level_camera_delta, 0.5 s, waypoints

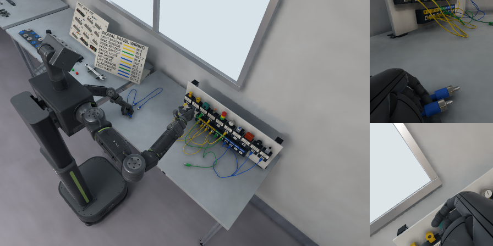R 132 1000 875, -21 26 94, 97 0 22, 14, tips 14 21 90, 14 58 92, 5 36 63, -9 34 55, -18 33 50. L -236 1391 1079, 15 81 -57, -98 5 -18, 7, tips 15 -26 90, 15 -54 92, 5 -37 61, -9 -34 55, -18 -33 50. Base. Camera 1390, 10 79 60, 99 -13 0

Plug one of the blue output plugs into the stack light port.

R500500500500500500501t500499500i500500500m500500500r500500499l500500500 L500503499500500500496t499496501i500500500m500500501r500500500l501500500 B500500500
